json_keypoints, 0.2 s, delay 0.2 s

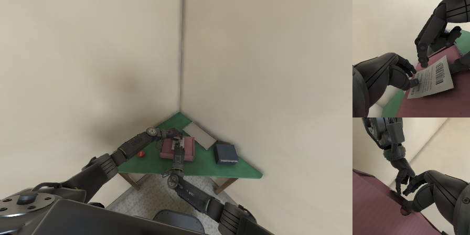R 488 74 104, 85 6 -53, 52 4 85, 28, tips 13 18 103, 20 59 105, 5 59 105, -8 34 54, -18 33 49. L 558 77 98, 24 -44 -86, -42 75 -50, 12, tips 14 -27 104, 20 -52 105, 5 -52 105, -8 -34 56, -18 -33 50. Base. Camera 131 16 771, 67 13 -73, 19 -98 0
{"right": {"points": [386.0, 66.4, 167.6, 475.0, 73.2, 84.0, 500.4, 75.0, 125.0], "thumb": [12.8, 17.7, 103.2], "index": [20.0, 58.6, 105.0], "middle": [5.3, 58.6, 105.2], "ring": [-8.4, 33.6, 53.5], "little": [-17.8, 33.1, 48.5]}, "left": {"points": [528.3, 129.6, 201.2, 550.8, 88.9, 89.5, 564.5, 64.6, 105.8], "thumb": [13.6, -27.2, 103.9], "index": [19.9, -52.2, 105.3], "middle": [5.4, -51.9, 105.5], "ring": [-8.1, -33.7, 55.8], "little": [-18.1, -32.8, 50.3]}, "base": [0.0, 0.0, 0.000]}

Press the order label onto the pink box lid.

{"right": {"points": [367.2, 65.0, 171.9, 454.8, 71.6, 86.0, 482.7, 73.7, 131.0], "thumb": [11.8, 12.9, 103.3], "index": [20.0, 58.7, 105.0], "middle": [5.3, 58.7, 105.2], "ring": [-8.5, 33.7, 54.9], "little": [-17.8, 33.2, 49.9]}, "left": {"points": [527.5, 130.2, 197.2, 546.3, 96.5, 80.9, 567.5, 58.9, 105.9], "thumb": [9.5, -9.2, 105.9], "index": [20.0, -51.6, 105.4], "middle": [5.4, -52.1, 106.2], "ring": [-8.1, -33.7, 56.2], "little": [-18.0, -32.7, 50.7]}, "base": [0.1, 0.0, 0.000]}
